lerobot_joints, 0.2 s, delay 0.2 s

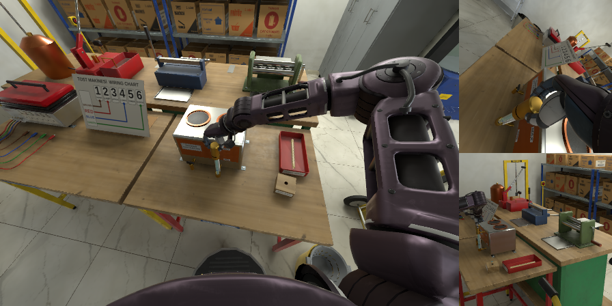R joints 106 25 -119 105 83 -29 24, 481 43 231, 1 1 -100, 47 88 1, 26, tips 11 21 104, 20 59 105, 5 59 105, -9 36 47, -18 35 42. Torso joints 737. Base. Camera 126 -3 651, 61 -1 -79, -2 -100 0
{"j1.pos": 105.6, "j2.pos": 25.5, "j3.pos": -118.9, "j4.pos": 105.4, "j5.pos": 82.7, "j6.pos": -29.4, "j7.pos": 23.6, "grip.pos": 32, "thumb_x.pos": 11.1, "thumb_y.pos": 20.9, "thumb_z.pos": 103.9, "index_x.pos": 19.9, "index_y.pos": 59.3, "index_z.pos": 104.9, "middle_x.pos": 5.0, "middle_y.pos": 59.4, "middle_z.pos": 104.8, "ring_x.pos": -8.6, "ring_y.pos": 35.8, "ring_z.pos": 46.9, "little_x.pos": -18.4, "little_y.pos": 35.1, "little_z.pos": 42.5, "t1.pos": 736.7, "forward.pos": 0.0, "left.pos": 0.0, "turn_left.pos": 0.0}

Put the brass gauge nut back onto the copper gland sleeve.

{"j1.pos": 102.9, "j2.pos": 20.3, "j3.pos": -113.7, "j4.pos": 113.9, "j5.pos": 52.3, "j6.pos": -60.3, "j7.pos": 88.6, "grip.pos": 13, "thumb_x.pos": 13.6, "thumb_y.pos": 34.5, "thumb_z.pos": 100.3, "index_x.pos": 18.8, "index_y.pos": 52.4, "index_z.pos": 104.0, "middle_x.pos": 5.0, "middle_y.pos": 53.1, "middle_z.pos": 102.7, "ring_x.pos": -9.0, "ring_y.pos": 35.1, "ring_z.pos": 47.7, "little_x.pos": -18.1, "little_y.pos": 35.1, "little_z.pos": 42.4, "t1.pos": 737.2, "forward.pos": 0.1, "left.pos": 0.0, "turn_left.pos": 0.0}
